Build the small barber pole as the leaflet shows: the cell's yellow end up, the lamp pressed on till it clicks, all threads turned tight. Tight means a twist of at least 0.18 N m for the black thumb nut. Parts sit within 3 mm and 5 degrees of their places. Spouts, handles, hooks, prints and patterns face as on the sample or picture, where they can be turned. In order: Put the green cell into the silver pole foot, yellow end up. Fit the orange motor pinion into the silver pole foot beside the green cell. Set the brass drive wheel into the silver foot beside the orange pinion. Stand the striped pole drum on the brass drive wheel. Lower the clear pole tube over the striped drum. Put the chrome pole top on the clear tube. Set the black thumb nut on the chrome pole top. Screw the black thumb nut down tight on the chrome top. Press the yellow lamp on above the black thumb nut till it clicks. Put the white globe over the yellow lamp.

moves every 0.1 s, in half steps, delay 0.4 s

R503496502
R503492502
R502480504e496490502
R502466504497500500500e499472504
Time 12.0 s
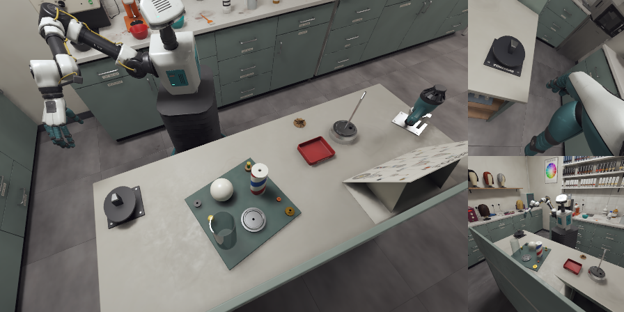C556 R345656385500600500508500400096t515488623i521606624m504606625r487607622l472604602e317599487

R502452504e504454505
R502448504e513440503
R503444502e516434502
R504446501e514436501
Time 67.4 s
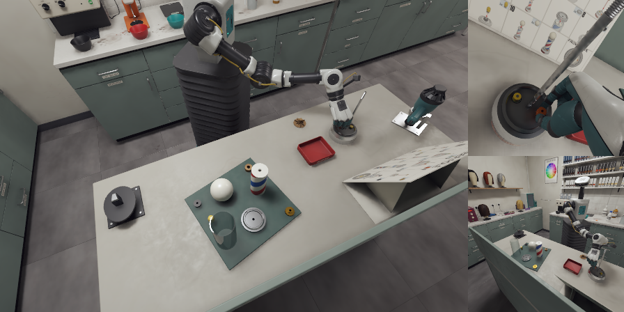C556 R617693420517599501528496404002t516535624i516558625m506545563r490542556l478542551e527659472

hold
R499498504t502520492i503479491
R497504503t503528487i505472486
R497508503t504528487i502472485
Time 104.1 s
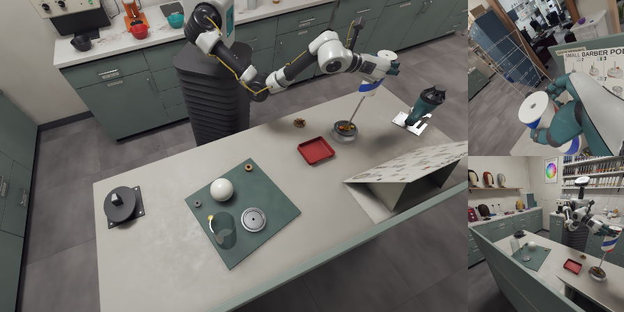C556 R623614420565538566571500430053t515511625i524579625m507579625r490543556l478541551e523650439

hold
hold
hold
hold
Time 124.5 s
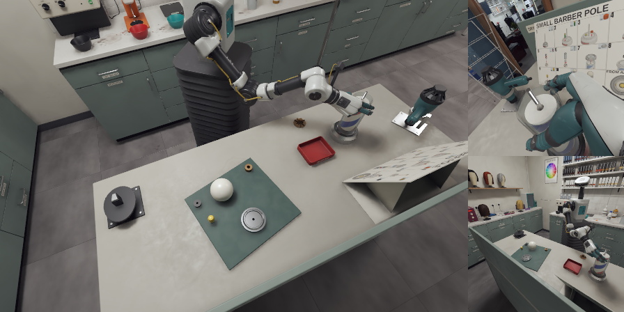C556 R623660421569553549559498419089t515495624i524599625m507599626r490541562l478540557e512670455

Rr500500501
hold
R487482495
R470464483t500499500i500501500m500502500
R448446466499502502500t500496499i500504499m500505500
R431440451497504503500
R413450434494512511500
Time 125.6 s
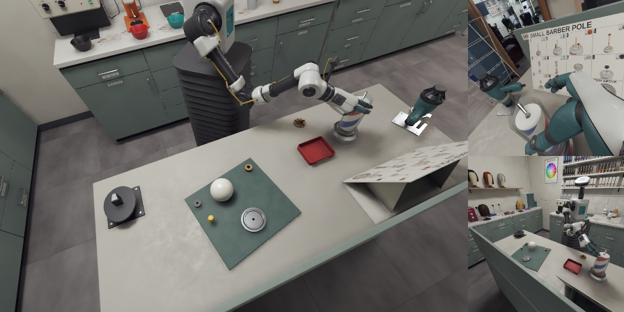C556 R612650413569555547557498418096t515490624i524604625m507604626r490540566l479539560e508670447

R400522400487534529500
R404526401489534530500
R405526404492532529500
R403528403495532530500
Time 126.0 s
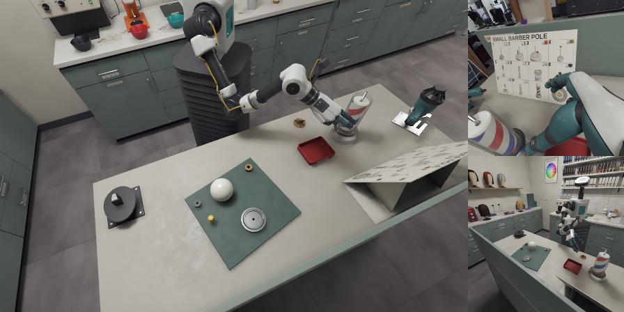C556 R591650393567569528540499408096t515489623i524604624m507605626r490540566l479539560e496670433

R401532404496532528500
R400532406499532527500
R397534409499532527500
R394536412501532526500
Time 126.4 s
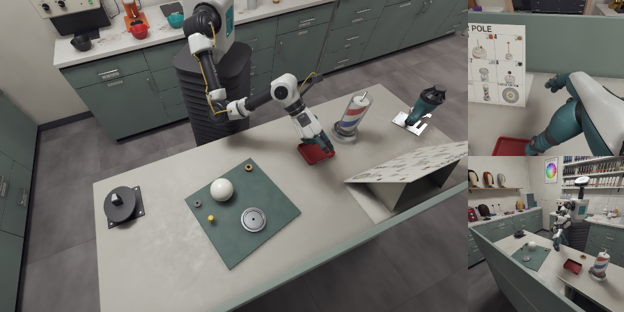C556 R571656372556583509518499402096t515489623i524604624m507605626r490540566l479539560e482666421

R394538417502530524500
R391540420503528522500
R390542423503528522500
R386548426503528520500
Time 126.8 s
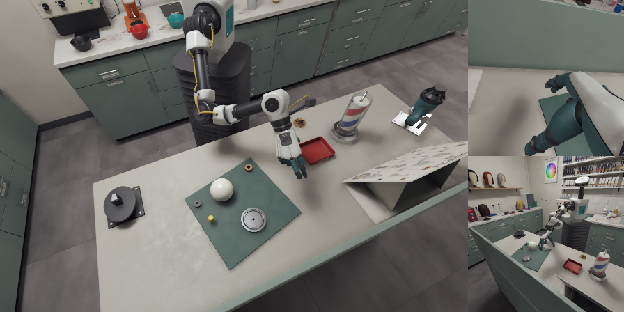C556 R550664352540592498496499400096t515489623i524604624m507605626r490540566l479539560e469659411

R387556431505526517500
R399564438505524515500
R416574444504520512500
R449574458504514508500
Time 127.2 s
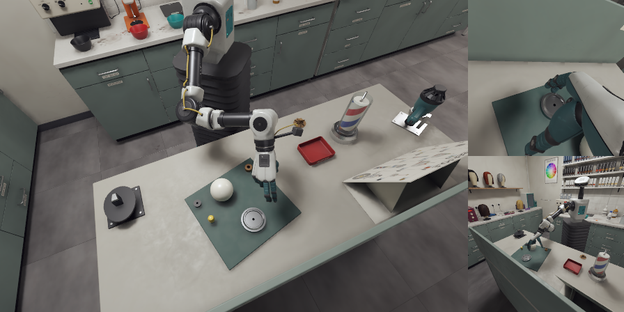C556 R527673335524597494476500403096t515489623i524604624m507605626r490540566l479539560e456650405

R486564474501508504500
R508542490
R511520500
hold
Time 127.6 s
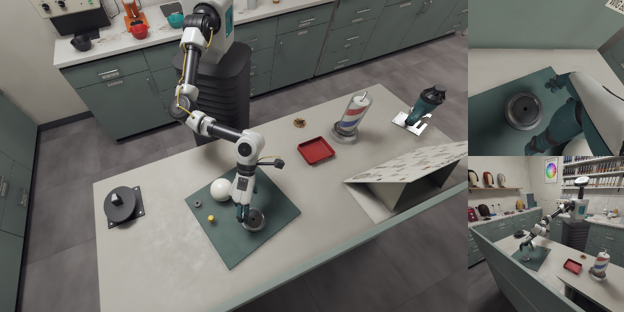C556 R507688322514599495462500408096t515489623i524604624m507605626r490540566l479539560e450646403

hold
hold
hold
hold
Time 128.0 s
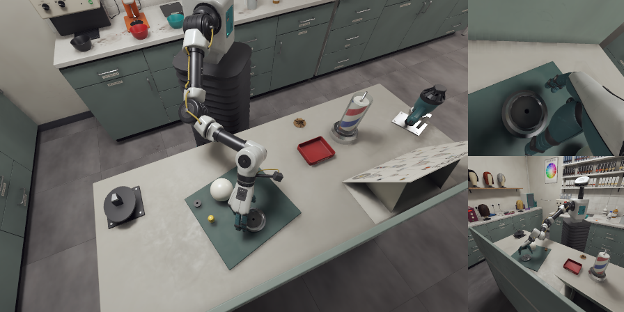C556 R508695319513599495459500409096t515489623i524604624m507605626r490540566l479539560e457653406

R502498505
hold
hold
hold
R508512496
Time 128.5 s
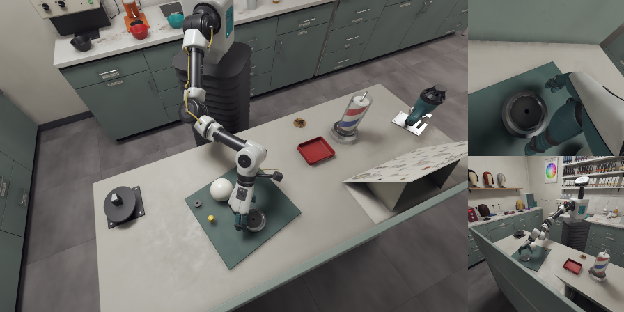C556 R508695319513599494459500409096t515489623i524604624m507605626r490540566l479539560e458653407

R516526491
R522534491
R520530492
R511518498
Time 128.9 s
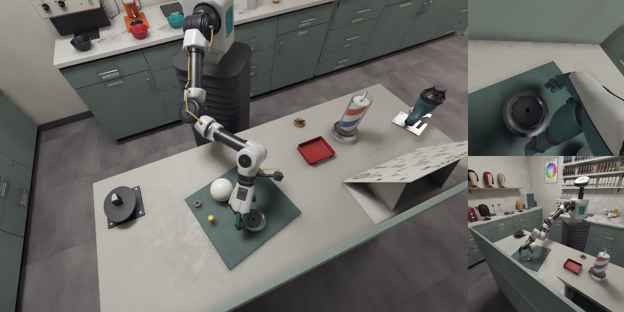C556 R508696319513599494459500409096t515489623i524604624m507605626r490540566l479539560e458653407

hold
hold
hold
hold
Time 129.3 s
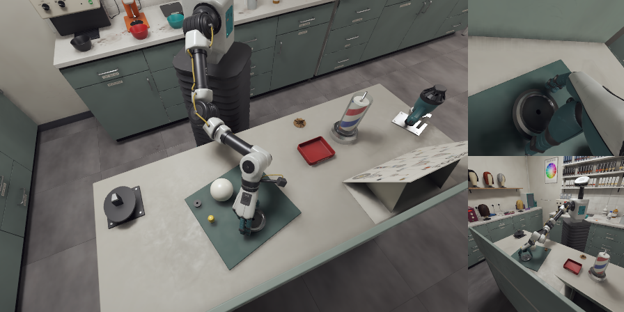C556 R512702317513599495459500409096t515489623i524604624m507605626r490540566l479539560e467656409

hold
hold
hold
hold
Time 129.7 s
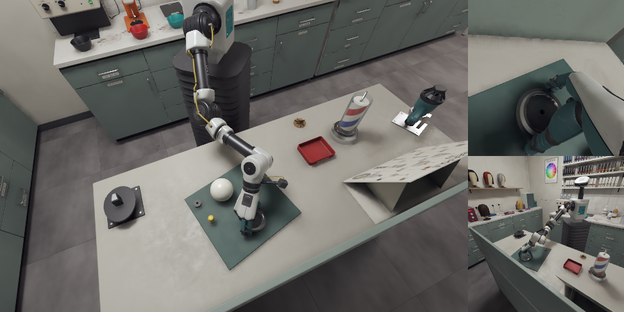C556 R512703317513599494459500409096t515489623i524604624m507605626r490540566l479539560e469657410

Rt500508501i500492501m500490500
R499496504t500514501i500486501m500489500
Ri500493501m500489500
Rt500502501i499499501m499500500
Rt500509502i499496501m499497500r500500498l500500499
Rt500517502i499492501m500493500r500500497l500500497
Rt500519502i500491501m500491500r500500497l501500497
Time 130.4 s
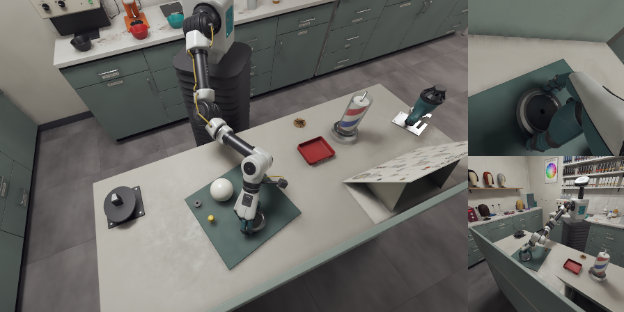C556 R512703317513599494459500409086t515495624i524596625m507597625r490540566l479539560e468657410

Ri499491501r500500497
Rm500491500r500500497l501501498
R499496504i499490501r500500497l500500498
Rr500500497l500500498
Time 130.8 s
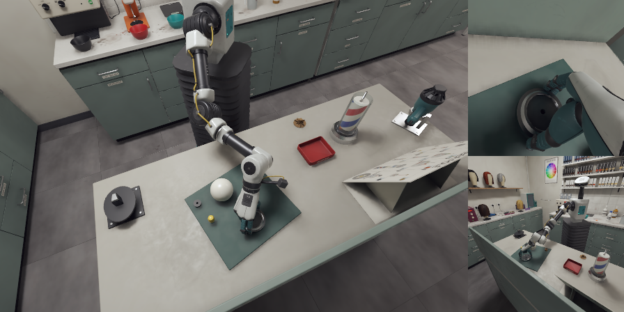C556 R512703317513599494459500409085t515497625i524597626m506597625r490540564l479539558e468657410

Rt501518501r500501497l500500498
hold
R501478504500498500500i499491501r500501498l500501498
R504448506500496500500
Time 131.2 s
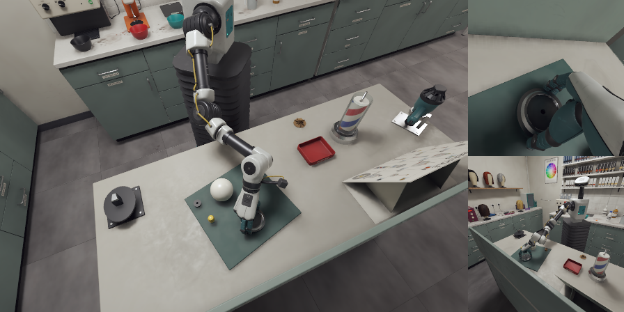C556 R512703317513599494459500409085t515497625i524596626m506597625r490540561l479540555e468657410

R522418515500492500500
R548404531500484500500r500501499l500501499
R576404549500476500500
R594412562500472500500
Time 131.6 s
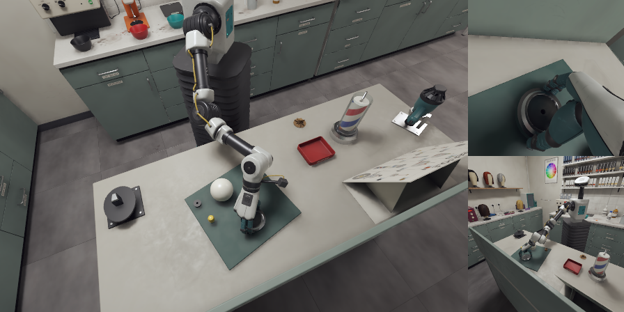C556 R512701317513599495460500408084t515497625i524596626m506596625r490541558l478541552e468657409

R602424571502472501500r499501499
R607428575500470500500
R603430578500470500500
R602432582500470500500
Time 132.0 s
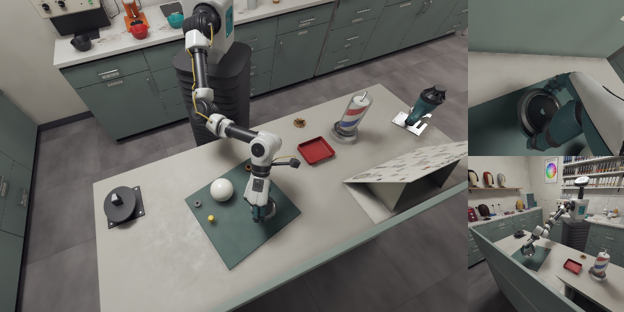C556 R523683324513599496472500404084t515497625i524596626m506596625r490542557l478542551e468654407

R599432583500470500500
R597432584500470500500
R596430588501468498500
R590432591501468498500
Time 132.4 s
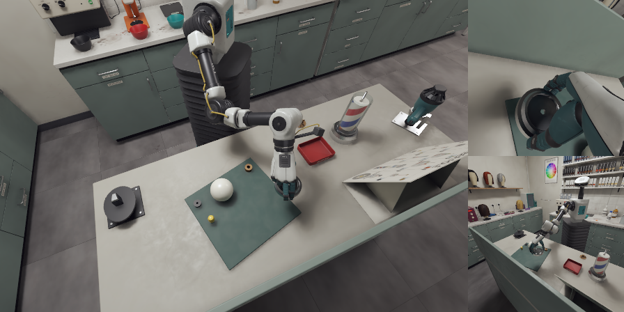C556 R545670339513599499492500400084t515497625i524596626m506596625r489542556l478542551e482656411

R588432592500468500500
R587432594500468500500
R587432594502468501500
R586434595501468498500
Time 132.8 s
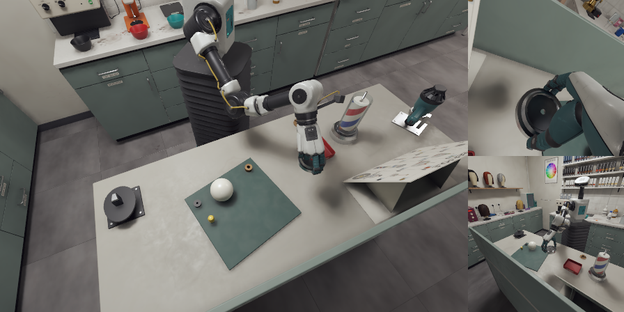C556 R565657356513599502514500401084t515497625i524596626m506596625r489542556l478542551e501655420

R587434600501466498500
R586440602501466498500
R588442603500466500500
R589450605500464500500
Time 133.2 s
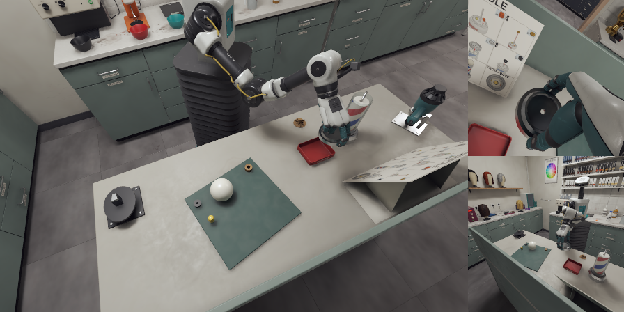C556 R583644374512599505535500406084t515497625i524596626m506596625r489542556l478542551e518649430

R589458607500464500500
R591472608501462498500
R584492601501464498500
R573518586500466500500
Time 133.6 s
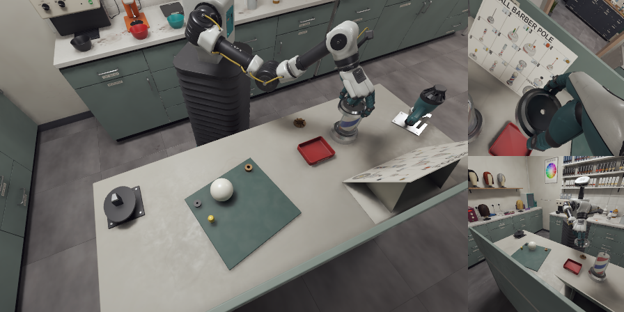C556 R601633394511599508557500418084t515497625i524596626m506596625r489542556l478542551e532640443

R552536562500472500500t499518501m501491500r500501500
R530548534501482498500
R510542514501492498500
hold
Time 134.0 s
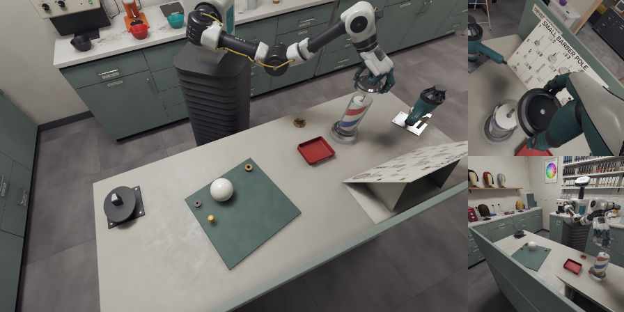C556 R619629415508599511576501435084t515497625i524596626m506596625r489542556l478542551e540630455

R497500503t502518502
hold
hold
hold
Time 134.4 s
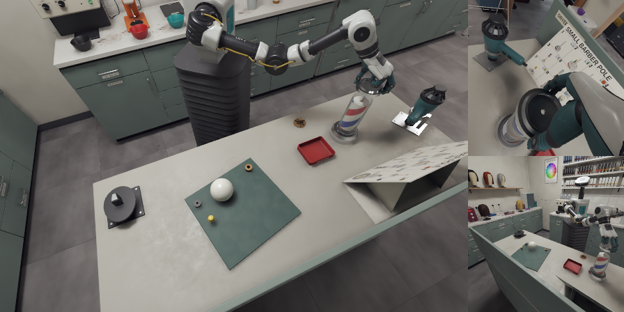C556 R625638421507599512583501444084t514497624i524596626m507596625r490543556l478542551e540632459

R499500504496500501500
R499504504492500499500
R498508506492498499500
R498506506494500500500
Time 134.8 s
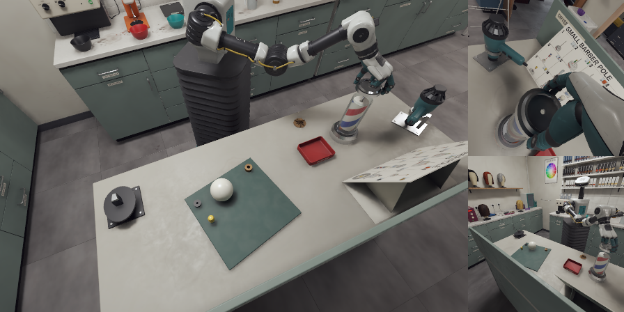C556 R624638422507599512583501444084t515497625i524596626m507596625r490543556l478542551e540633459

R499508504
R497508501
R497508501
R497506503
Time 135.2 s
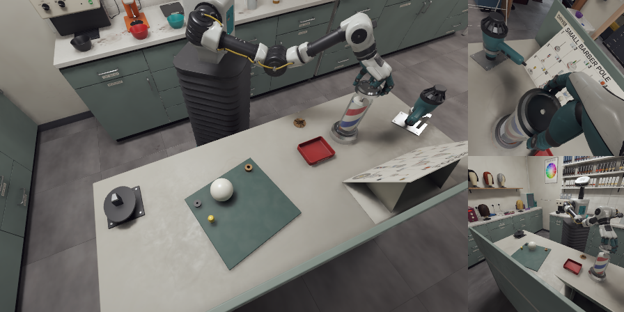C556 R624640422507599508583498444084t515497625i524596626m507596625r490543556l478542551e540634460

R499506504
R499506504
R499506504
R499508504
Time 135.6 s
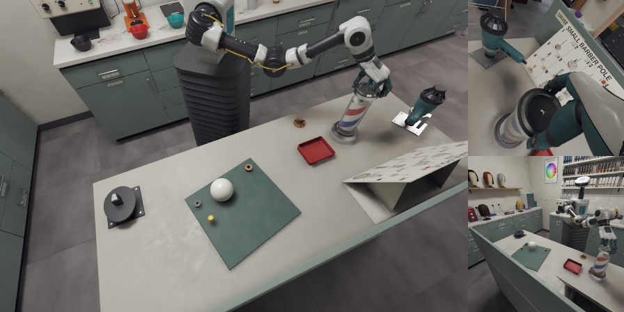C556 R624643421507600507583498444084t515497625i524596626m507596625r490543556l478542551e539636461

R499508504
R499508504
R499506504
R499506504
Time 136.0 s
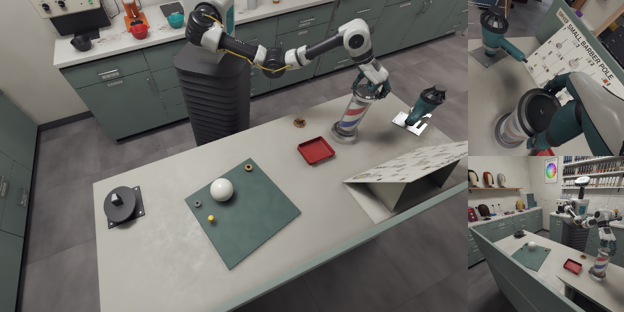C556 R624645422507600507583498444084t515497625i524596626m507596625r490543556l478542551e539637461

R499508504
R499508504
R499508502
R499508502
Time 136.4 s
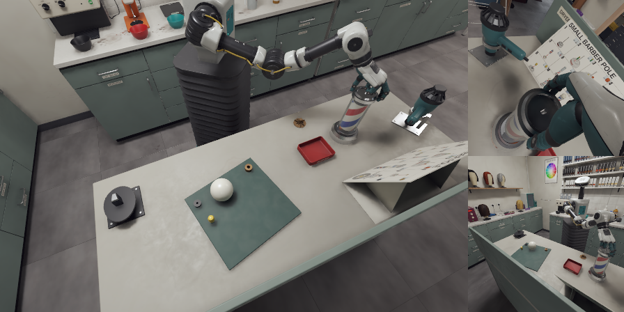C556 R624647422507600507583498444084t515497625i524596626m507596625r490543556l478542551e538639462

R497508503
R497506503
R499506504t502518501m499491500
R499506502
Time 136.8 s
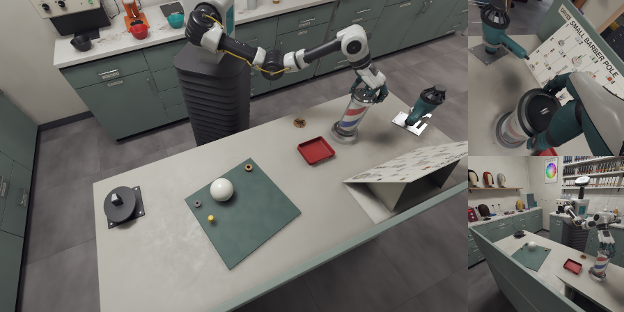C556 R624650421507600507583498444084t515497625i524596626m507596625r490543556l478542551e538640462

R499506504
hold
R499496502
hold
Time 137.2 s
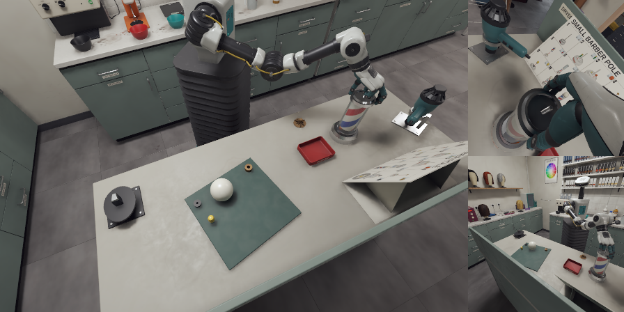C556 R624651422508600507583497444084t515497625i524596626m506596625r490543556l478542551e537641462

hold
hold
Rt499517502m501492500
hold
R497498503t499516501i499492501
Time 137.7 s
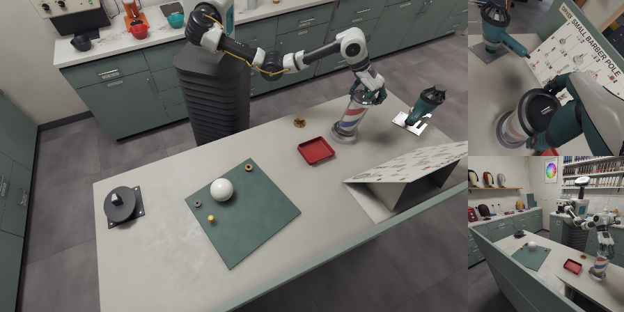C556 R625651421507600507583498444084t516497624i524596626m506596625r490543556l478542551e537641462

Rt500507501i499497500m500497500
R497496503t501499500i500501500m499501500
R499496504t501497500i500503500m499503500
Rt501496500i500505500m500505500
Rt500494499i500506500m500507500r500498503l501498502
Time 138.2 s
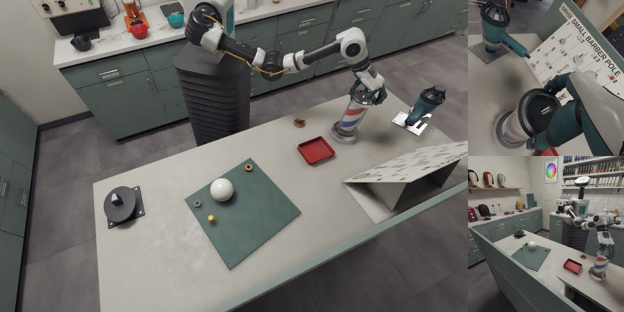C556 R624651421507600507583498444084t515497625i524596626m506596625r490543556l478542551e537641462

Rt499497499m501505500r500499503l500499503
Rr500498506l501498506
Rr500500504
Rr500500504l500500503
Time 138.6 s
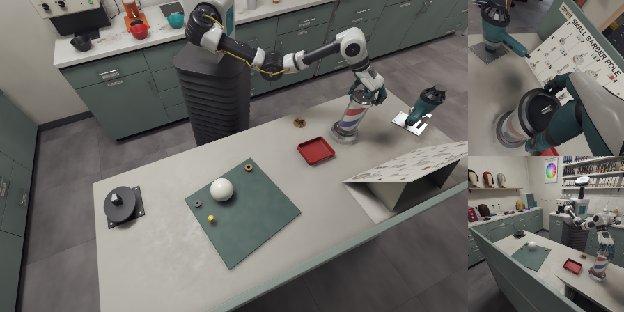C556 R624651422507600507583498444092t516493624i524600625m506599625r490543556l478542551e537641462

Rr500500502l500500502
Rr500500502
Rl501500501
Rr500499501l501500501
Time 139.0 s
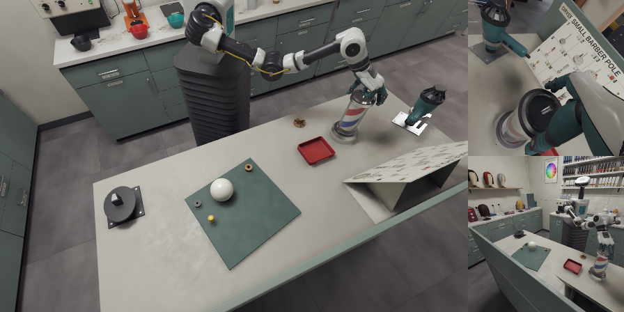C556 R624651422507600507583498444096t515490623i524602626m506604625r490541562l479539557e537641462

R499486504r500499501
R499460504
R497430501t500512501i500494500m500492500r500500501
R494404498500506500500t500515501i500490500m500488500
R486400493500514500500t500513501i500490500m500488500
R467414475500526500500t500511500i500491499m500488500
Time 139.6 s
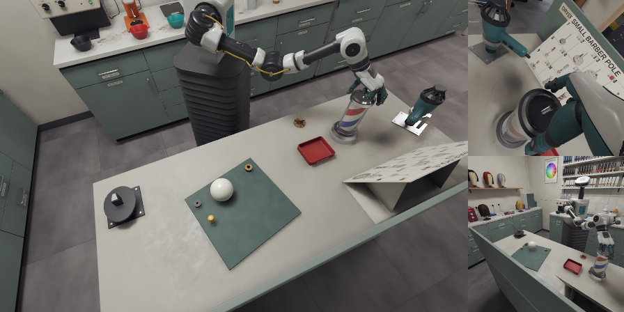C556 R624651422507600507583498444096t515490623i524602626m506604625r490541565l479539559e537641462

R443440452500536500500t500512500i500490500m500488500
R419468426503544499500t500510500i500489500m500488500
R403490409503546499500t500503500i500495500m500495500
R400506402503544499500t500502500i500496500m500496500
